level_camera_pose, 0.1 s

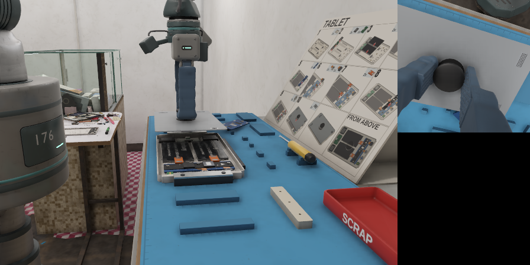R -29 131 653, 0 100 -1, -13 1 99, 35. Base. Camera 203, 0 26 97, 100 0 0
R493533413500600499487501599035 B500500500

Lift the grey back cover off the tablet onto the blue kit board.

R491533426500600500487500599000
